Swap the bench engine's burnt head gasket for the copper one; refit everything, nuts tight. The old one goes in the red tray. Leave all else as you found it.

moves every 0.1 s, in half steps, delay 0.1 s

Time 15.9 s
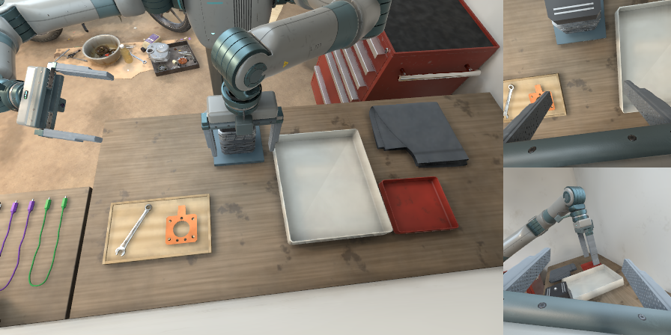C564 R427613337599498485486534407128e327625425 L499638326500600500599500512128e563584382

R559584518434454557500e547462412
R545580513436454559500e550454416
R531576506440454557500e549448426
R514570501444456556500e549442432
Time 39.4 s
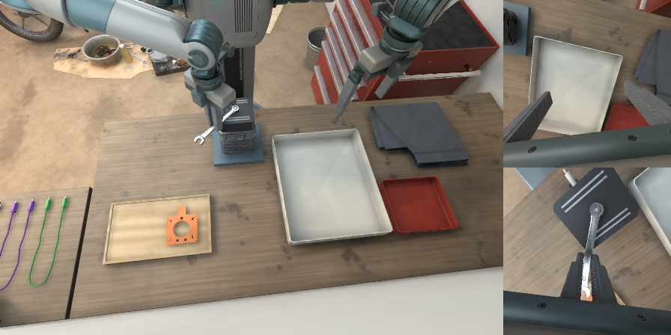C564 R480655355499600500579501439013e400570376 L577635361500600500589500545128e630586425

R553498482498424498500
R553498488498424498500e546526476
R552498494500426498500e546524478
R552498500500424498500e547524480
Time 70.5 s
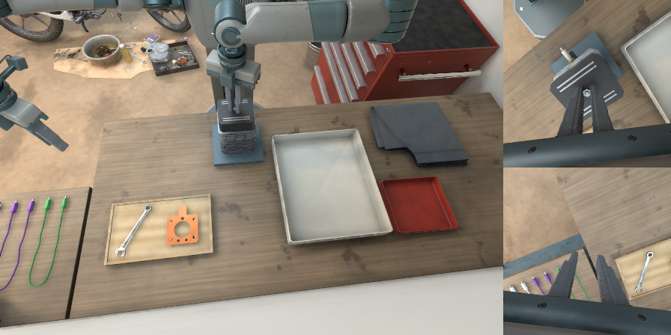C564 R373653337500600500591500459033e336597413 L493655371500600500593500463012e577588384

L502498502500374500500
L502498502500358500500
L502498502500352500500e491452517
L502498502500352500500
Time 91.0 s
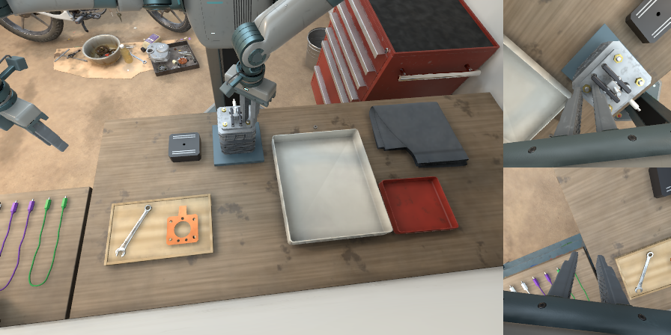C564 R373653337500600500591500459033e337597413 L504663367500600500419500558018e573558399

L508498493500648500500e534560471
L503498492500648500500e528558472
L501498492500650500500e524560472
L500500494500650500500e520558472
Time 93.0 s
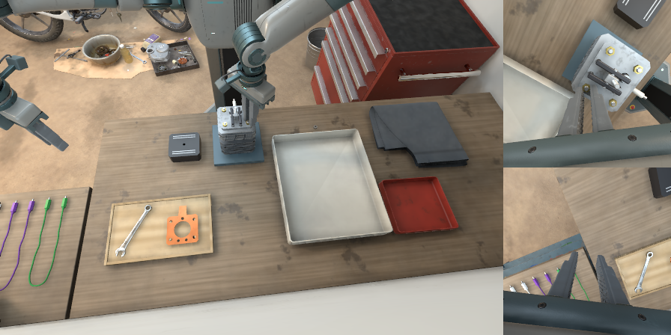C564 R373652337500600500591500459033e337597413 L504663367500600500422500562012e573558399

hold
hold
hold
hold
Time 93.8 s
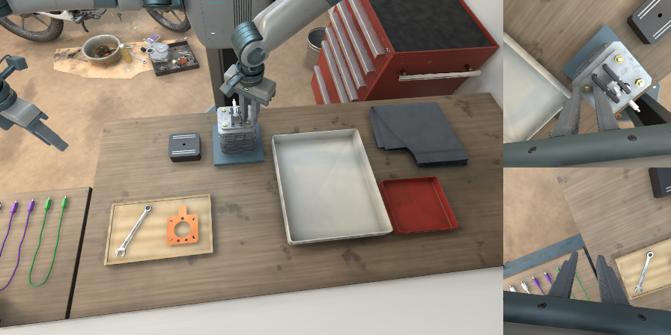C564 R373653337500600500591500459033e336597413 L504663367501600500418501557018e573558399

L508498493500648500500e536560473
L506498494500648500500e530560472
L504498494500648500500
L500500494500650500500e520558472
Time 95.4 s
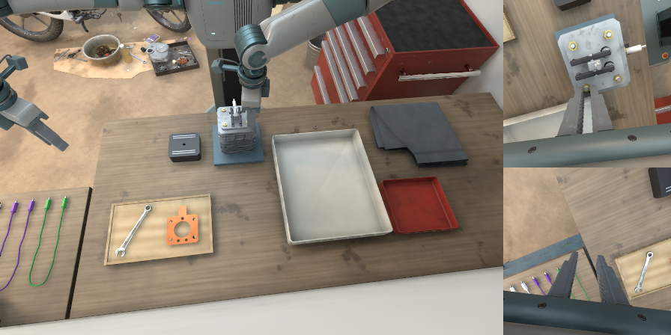C564 R373652337500600500591500459033e336597413 L505663365500600500493500600012e579568395

L495498508498350500500e458444525
L494498506498358502500e456446525
L496498504498396500500
L498498502498450500510
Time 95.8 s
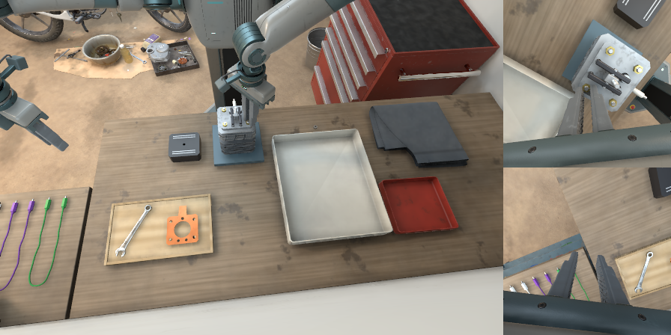C564 R373652337500600500591500459033e337597413 L504663367500600500422500562012e573559399

L502498498498524500506
L506498496500584500500
L508498495500626500500e538554473
L510498495500642500500e540560471
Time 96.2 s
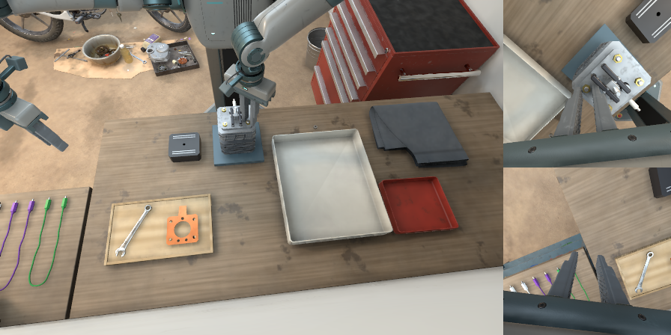C564 R373653337500600500591500459033e337597413 L504663367500600500419500558018e573558399

L508498495500648500500e534558471
L506498494500648500500e530560472
L501500492500650500500
L499500492500650500500e518556475
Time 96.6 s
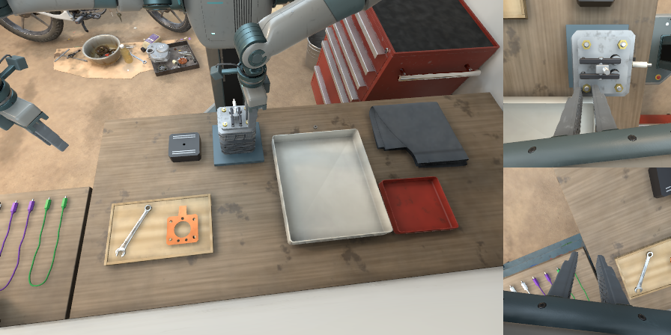C564 R373652337500600500591500459033e336597413 L505663365500600500486500599018e579567395

L500500494500650500500
L498498494500642500500
L498498498500602500500
L500498500500550500482
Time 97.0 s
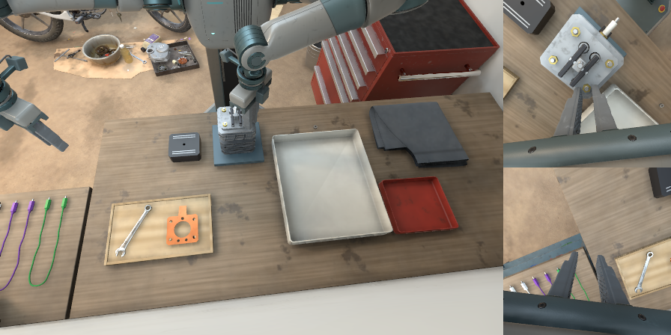C564 R373653337500600500591500459033e336597413 L504663364500600500563500577018e583576391

L504498504500476500500e494492502
L505498508500416500500
L507498510500374500500
L505498512500358500500e481452517
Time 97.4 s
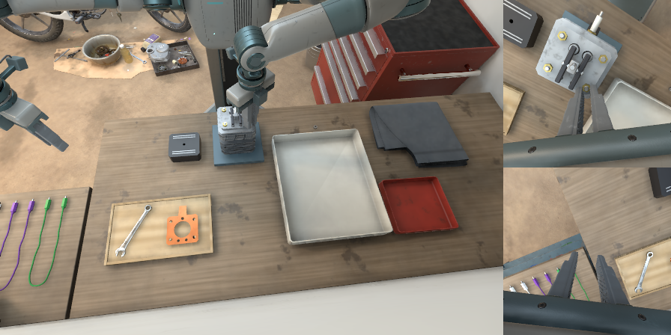C564 R373653337500600500591500459033e336597413 L504663364500600500567500574012e583576391

L503498512500352500500e477448520
L501498512500352500500e472444522
L499498512498350500500e468446523
L497498510498350500500e464446523
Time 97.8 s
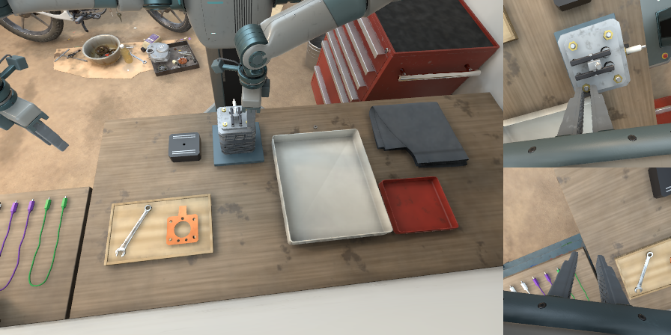C564 R374652337500600500591500459033e336597413 L505663365500600500493500600012e580568394

L495498508498350500500e458444525
L494498506498358500500e456446523
L496498504498396500500
hold
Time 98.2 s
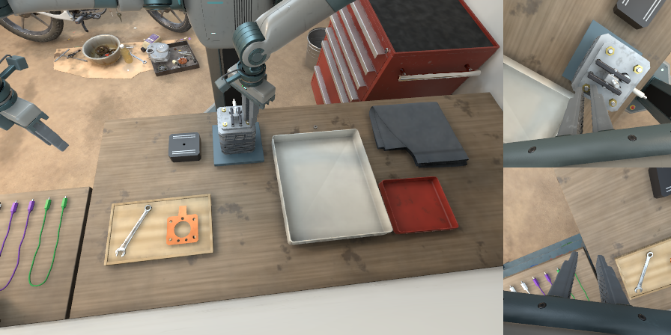C564 R373652337500600500591500459033e337597413 L504663367500600500422500562012e574559399

hold
hold
hold
hold
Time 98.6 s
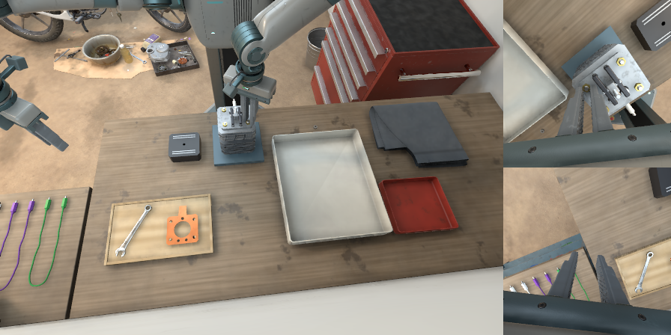C564 R373653337500600500591500459033e337597413 L503663367500600500409500541012e571556400

L504498498500546500510
L506498496500594500506e529540480
L508498495500632500500
L510498495500644500500
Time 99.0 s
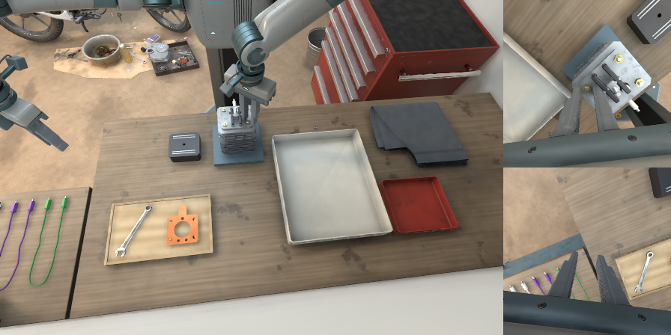C564 R373653337500600500591500459033e336597413 L504663367500600500418500557018e573558399

L508498493500648500500e536562471
L506498494500648500500e528560472
L501500492500650500500
L500500494500650500500e518556475
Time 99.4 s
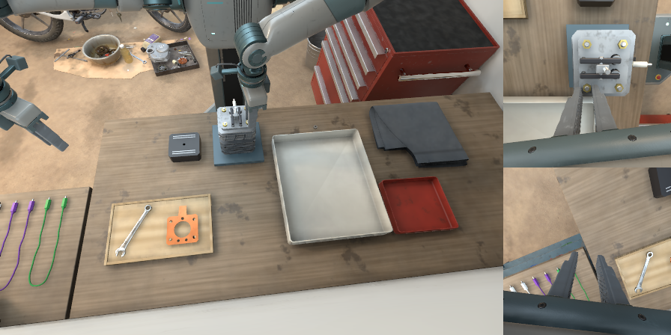C564 R373652337500600500591500459033e336597413 L505663365500600500485500599018e580568395

L498500494500650500500
L498498494500642500500
L498498496500602500500
L500498498500550500482
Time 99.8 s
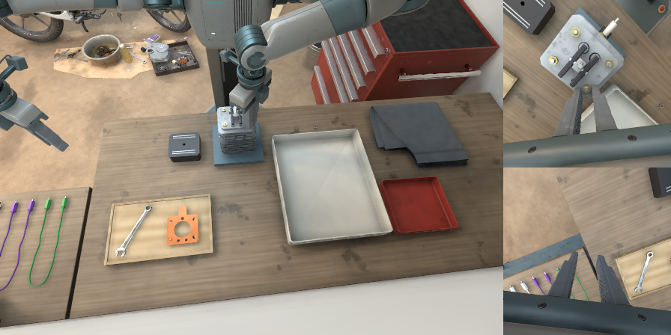C564 R373653337500600500591500459033e336597413 L504663364500600500555500583018e583576391

L502498504500476500500e494490502
L505498508500416500500
L505498510498374500500e485456517
L505498512500358500500e483452519
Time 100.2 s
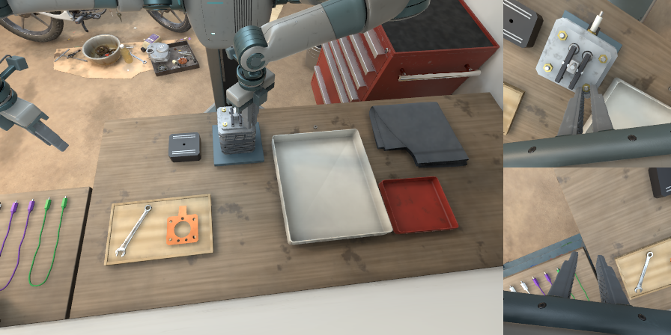C564 R373652337500600500591500459033e336597413 L504663364500600500567500574012e583577391

L503498512500352500500e477448520
L501498512500352500500e476448522
L499498512498350500500e470448522
L497498510498350500500e466446523
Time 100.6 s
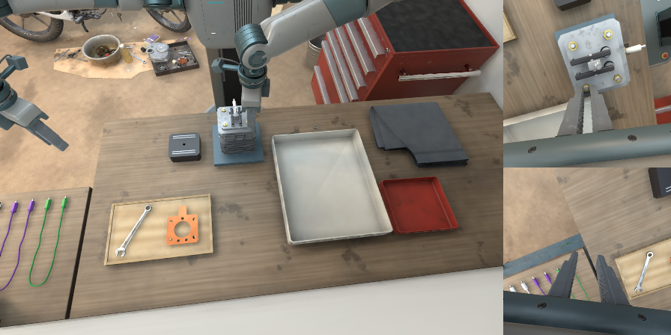C564 R373652337500600500591500459033e336597413 L505663365500600500504500600012e580568394

L495498508498350500500e460444525
L494498506498358500500e456446523
L496498504498396500500
L498498502498448500510
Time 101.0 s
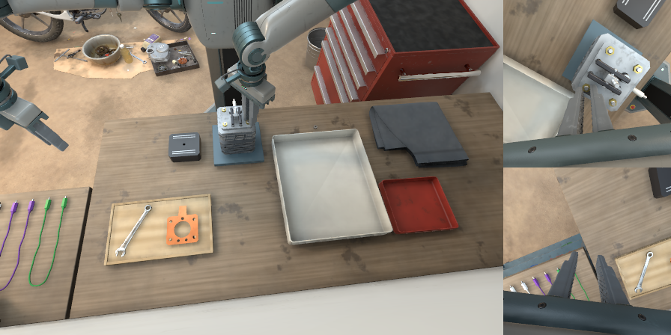C564 R373652337500600500591500459033e337597413 L504663367501600500422500562012e574559398

L502498498498524500506
L506498496500586500500
L508498495500626502500e538554473
L510498495500642500500e538558473
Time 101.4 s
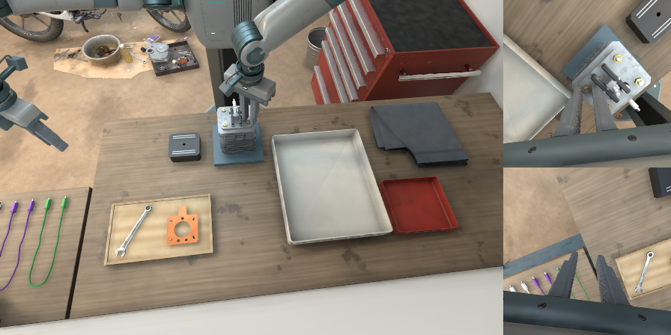C564 R373653337500600500591500459033e337597413 L503663367501600500414501551018e574559399

L508498495500648500500e532558473
L504500494500648500500e528560472
L501500492500650500500
L499500492500650500500
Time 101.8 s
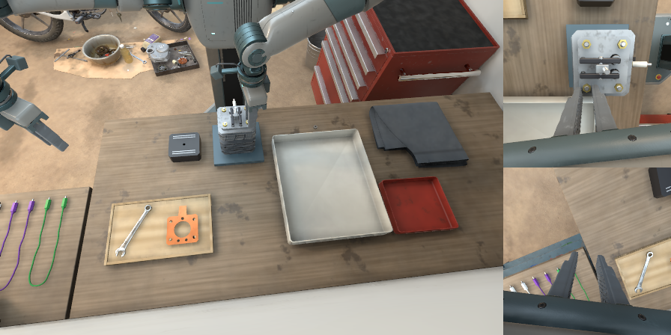C564 R373652337500600500591500459033e336597413 L505663365500600500486500599018e580568395

L500498494500650500500e512554477
L498498494500642500500
L498498498500602500500
L500498500500550500482
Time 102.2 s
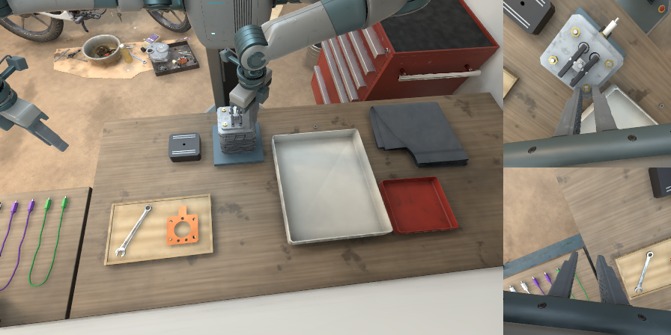C564 R373653337500600500591500459033e336597413 L504663364500600500563500577018e583577391

L502498504500476500500
L505498508500416500500e491472509
L507498510500374500500e485458515
L505498512500358500500e481450519
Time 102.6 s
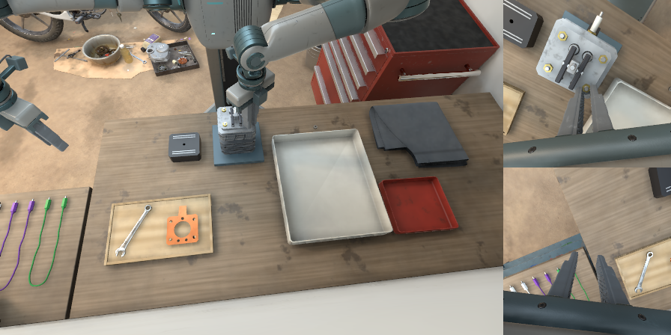C564 R373653337500600500591500459033e336597413 L504663364500600500573500569012e583577391

L503498512500352500500e479450520
L501498512500352500500e475450520
L499498512498350500500e471448520
L497498510498350500500e466446523
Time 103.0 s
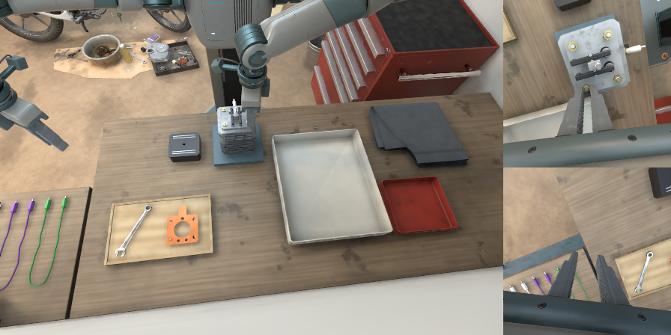C564 R373652337500600500591500459033e336597413 L505663365500600500493500600012e580569394

L495498508498350500500e460446523
L494498506500358500500e456448523
L496498504498396500500
hold
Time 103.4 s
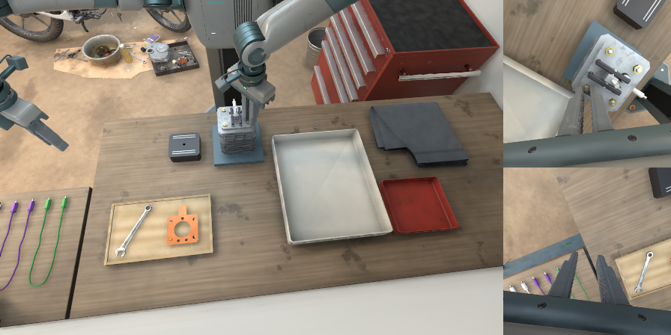C564 R373653337500600500591500459033e336597413 L504663367500600500422500562012e575560398

hold
hold
hold
L502498500500500500500
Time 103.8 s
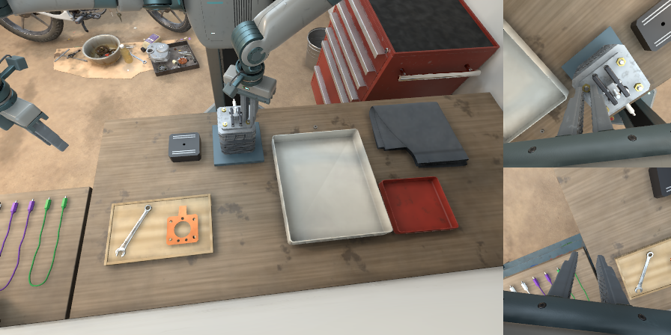C564 R373653337500600500591500459033e337597413 L503663367500600500409500541012e572557400

hold
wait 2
L504498498500548500510
L508498495500594500506
L508498495500632500500e538556471
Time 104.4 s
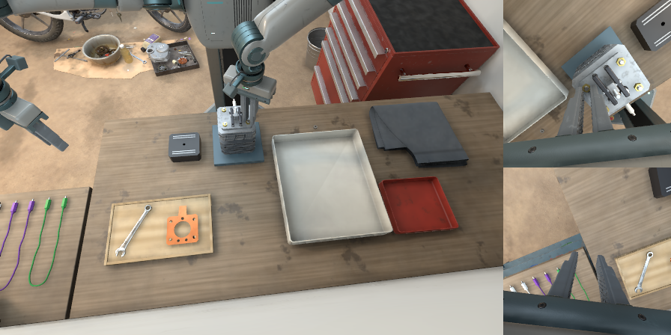C564 R373652337500600500591500459033e337597413 L503663367500600500410500544020e572557400

L508498495500644500500e538558473
L506498496500648500500e532558473
L506498494500650500500
L503500492500650500500e522558472
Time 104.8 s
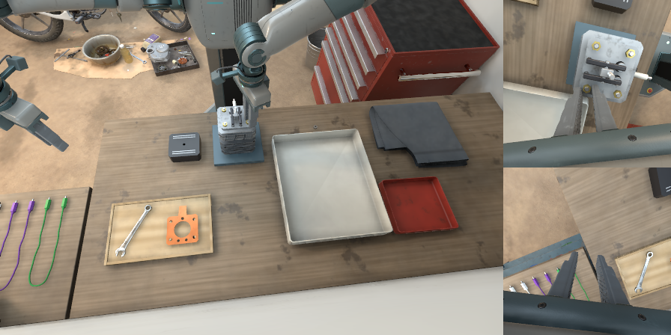C564 R373653337500600500591500459033e336597413 L504663366500600500465500594018e579566396

L501500492500650500500e518556475
L499500492500650500500e512552477
L498498494500642500500e508550477
L498498498500602500500
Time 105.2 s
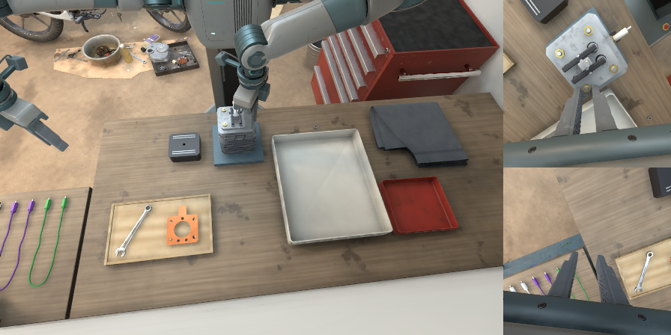C564 R373653337500600500591500459033e336597413 L504663364500600500547500588018e582575392

L498498500500550500482
L502498504500476500500
L505498508500416500500e493476509
L505498510500374500500e487458517
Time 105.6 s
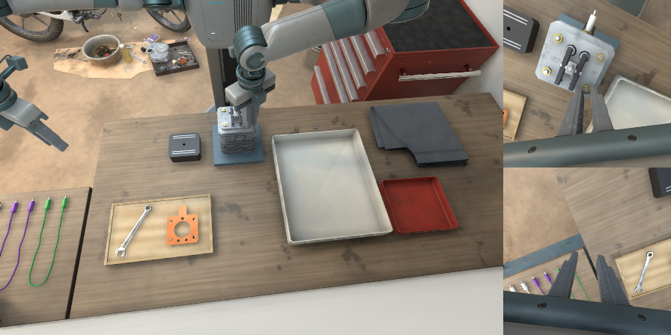C564 R373652337500600500591500459033e336597413 L504663363500600500577500564012e583579390

L505498512498358500500
L503498512498352500500
L501498512500350500500e477452520
L499498512500350502500e472448522
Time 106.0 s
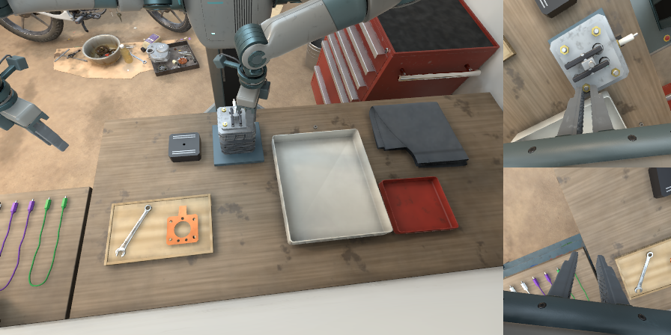C564 R373653337500600500591500459033e336597413 L505663365500600500524500597012e581571393

L497498510498350502500
L495498508498350500500
L494498506498358500500
L496498504498398500500
